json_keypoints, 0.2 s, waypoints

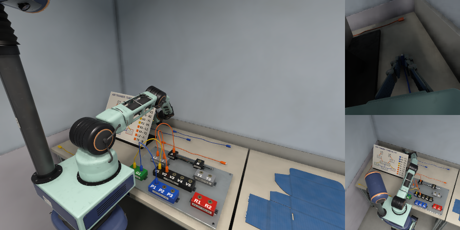R 668 327 22, -1 82 -58, 100 1 0, 14. Base. Camera -251 -463 617, 80 46 -39, 51 -86 2
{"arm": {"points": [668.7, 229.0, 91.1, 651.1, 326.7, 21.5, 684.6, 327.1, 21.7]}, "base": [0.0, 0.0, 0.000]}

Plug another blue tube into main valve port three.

{"arm": {"points": [669.2, 228.4, 98.6, 655.5, 325.8, 28.5, 682.2, 326.0, 28.7]}, "base": [-0.1, 0.1, 0.000]}
